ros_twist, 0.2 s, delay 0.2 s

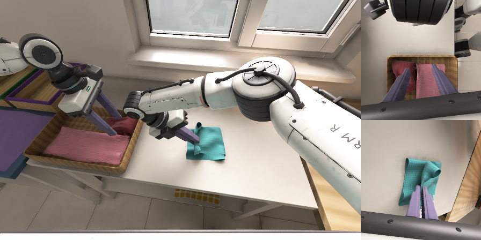R 435 -54 805, 1 -67 -75, 3 -75 67, 5. L 448 222 889, 0 -25 -97, -100 0 0, 58. Base. Head 0 52. Camera 145 0 1299, 61 0 -79, 0 -100 0

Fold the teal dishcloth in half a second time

right_twist: {linear: {x: -0.002, y: 0.009, z: -0.032}, angular: {x: -0.01, y: 0.00, z: 0.00}}
right_gripper: {position: 0.020}
left_twist: {linear: {x: -0.001, y: 0.039, z: -0.001}, angular: {x: 0.08, y: -0.01, z: 0.00}}
left_gripper: {position: 0.058}
cmd_vel: {linear: {x: 0.000, y: 0.000}, angular: {z: 0.00}}
head: {pan: 0.00, tilt: 0.00}
